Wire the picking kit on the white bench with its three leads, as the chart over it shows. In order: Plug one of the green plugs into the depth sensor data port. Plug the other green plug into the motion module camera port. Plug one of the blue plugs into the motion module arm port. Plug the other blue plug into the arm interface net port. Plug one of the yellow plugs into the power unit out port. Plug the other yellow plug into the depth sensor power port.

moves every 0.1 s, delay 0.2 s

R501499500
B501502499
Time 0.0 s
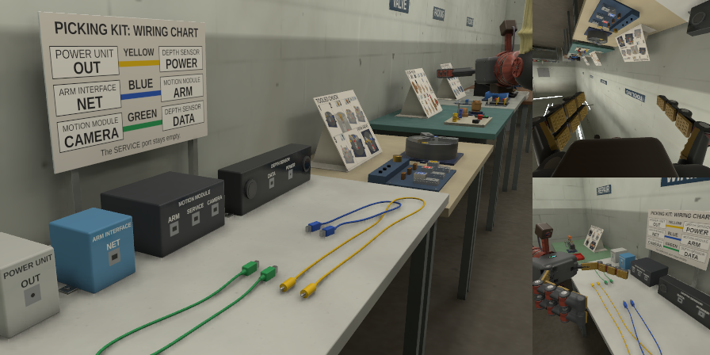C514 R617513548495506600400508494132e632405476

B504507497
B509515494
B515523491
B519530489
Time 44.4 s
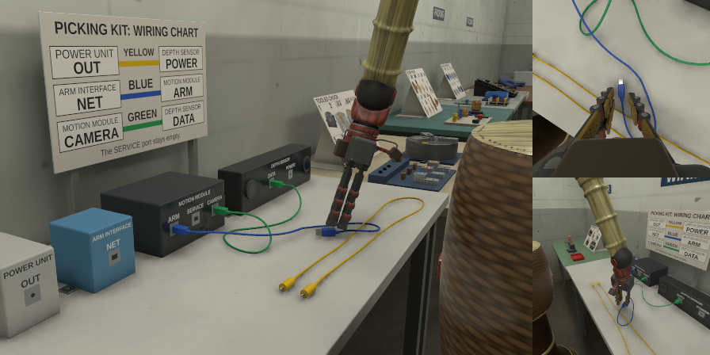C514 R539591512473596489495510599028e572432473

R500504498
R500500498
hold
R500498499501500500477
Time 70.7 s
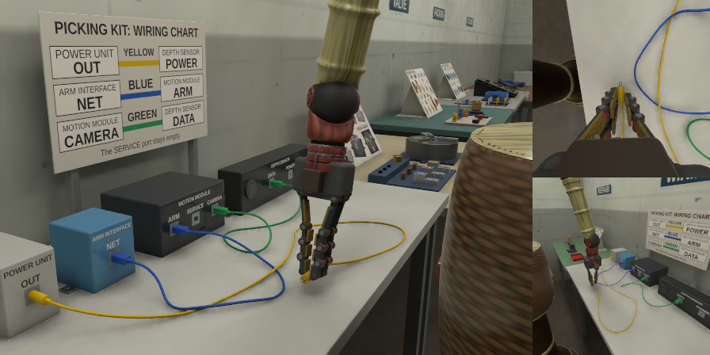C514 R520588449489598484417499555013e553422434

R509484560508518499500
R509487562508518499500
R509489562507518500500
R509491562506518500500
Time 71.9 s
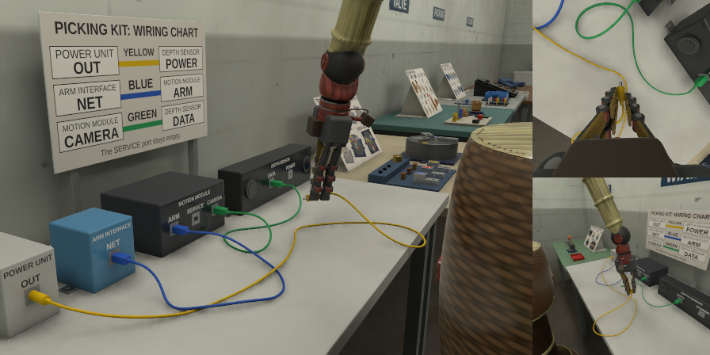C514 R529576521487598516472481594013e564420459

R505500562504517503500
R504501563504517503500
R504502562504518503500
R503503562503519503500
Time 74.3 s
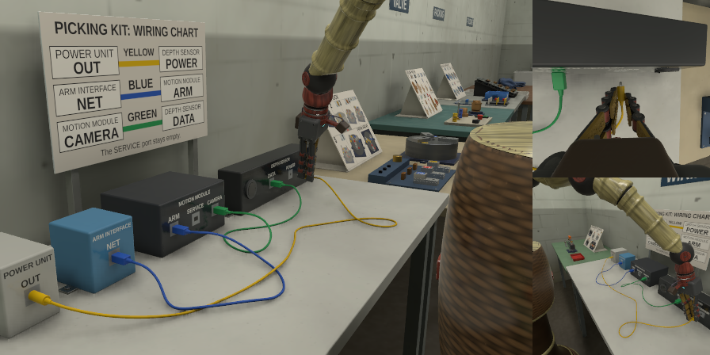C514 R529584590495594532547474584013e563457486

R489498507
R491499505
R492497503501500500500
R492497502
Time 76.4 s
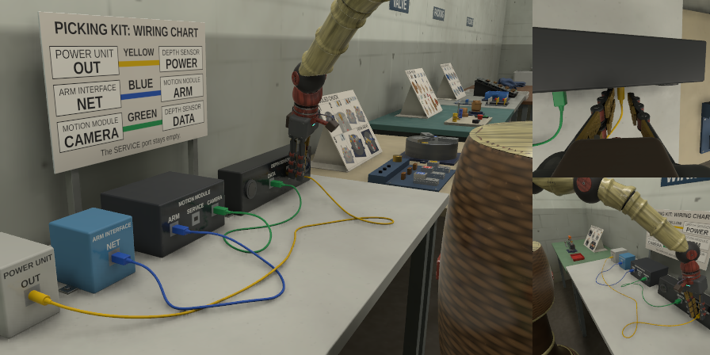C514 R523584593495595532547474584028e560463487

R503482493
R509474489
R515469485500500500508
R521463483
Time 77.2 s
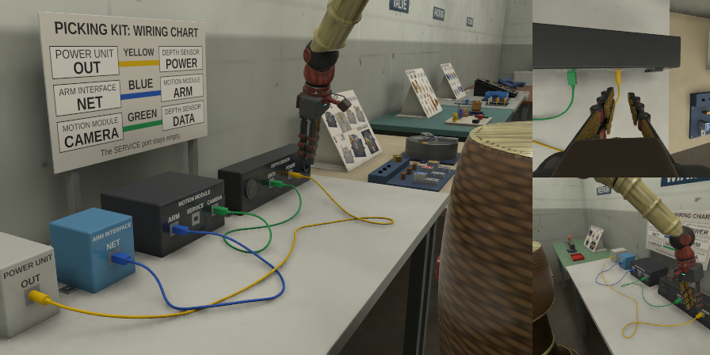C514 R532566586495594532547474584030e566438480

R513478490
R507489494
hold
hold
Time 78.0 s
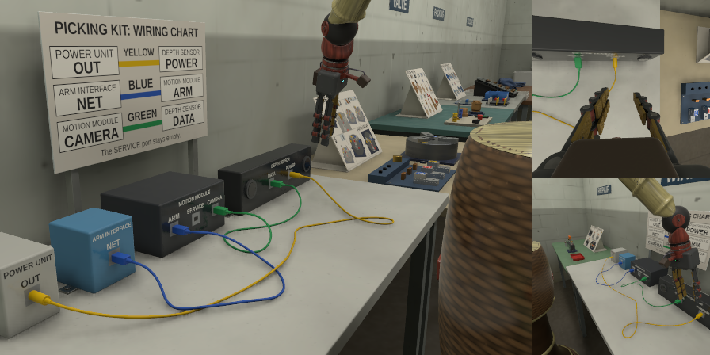C514 R539555581495595531547475584050e570428477

R501497497
hold
R501497498
hold
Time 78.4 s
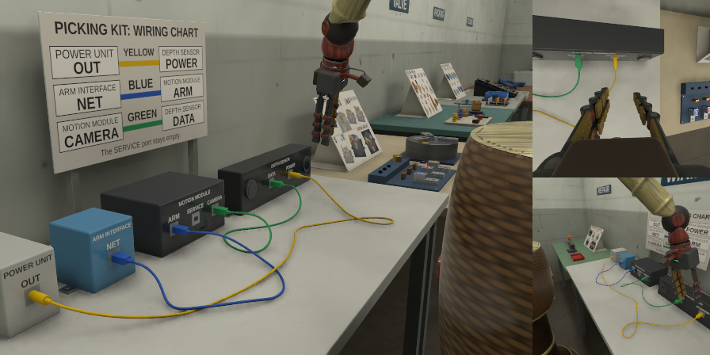C514 R539555580495595531547475584050e570428476

hold
hold
hold
hold
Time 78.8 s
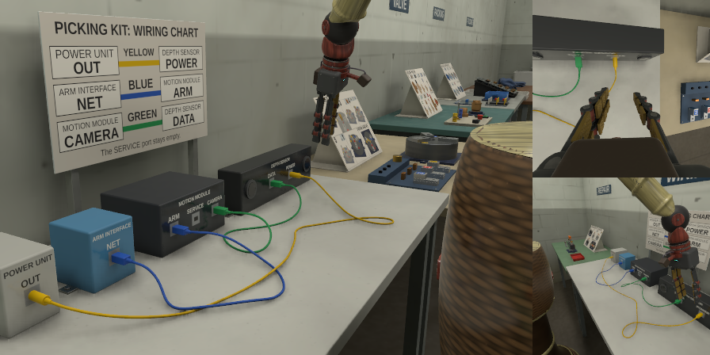C514 R539554581495595531547475584050e570428476

hold
hold
hold
hold
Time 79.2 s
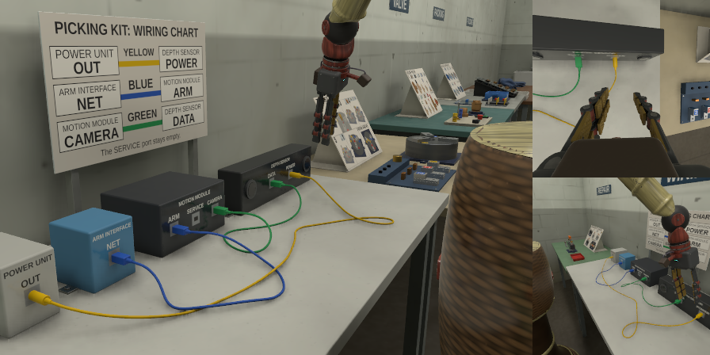C514 R539554581495595531547475584050e570428476

done
